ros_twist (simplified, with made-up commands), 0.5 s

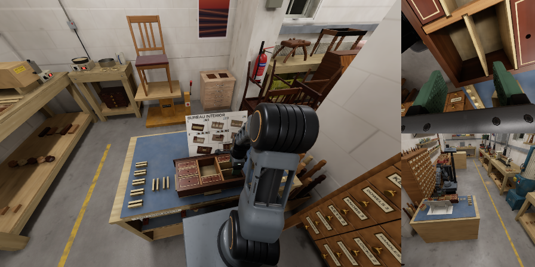R 373 -106 924, -5 1 -100, 98 -21 -5, 67. Base. Head -11 44. Camera 20 151 1562, 70 -14 -70, -19 -98 0

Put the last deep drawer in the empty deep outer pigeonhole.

twist: {linear: {x: 0.036, y: -0.241, z: 0.006}, angular: {x: -0.01, y: -0.05, z: -0.37}}
gripper: {position: 0.075}
cmd_vel: {linear: {x: 0.000, y: 0.000}, angular: {z: 0.000}}
head: {pan: 0.00, tilt: 0.00}
